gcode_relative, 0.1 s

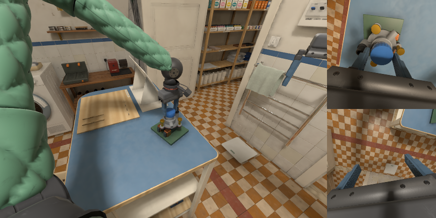R 598 -189 1214, 0 0 -100, 24 97 0, 110. L 614 233 988, 0 1 -100, -88 47 0, 58. Base. Head 26 36. Camera 141 38 1371, 73 35 -59, 44 -90 0

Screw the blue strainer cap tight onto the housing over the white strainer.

T1 G91 G1 X-0.3 Y-0.1 Z0.2
T2 G91 G1 X-0.4 Y-0.2 Z-0.1 A-0.1 B0.1 C0.1 S49.4
